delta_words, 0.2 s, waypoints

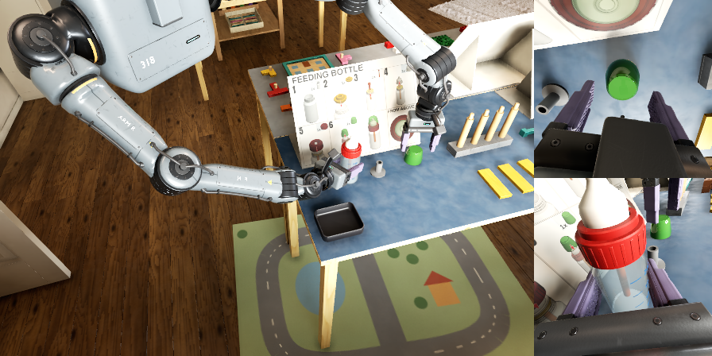R 187 765 786, 70 26 66, 69 1 -73, 59. L 407 768 843, 0 100 0, 99 0 -13, 76. Base. Camera 1592, -7 72 70, 100 9 0

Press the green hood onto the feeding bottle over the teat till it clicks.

R right 0 tipaway 0 close 9 L right 0 tipaway 0 B500500500
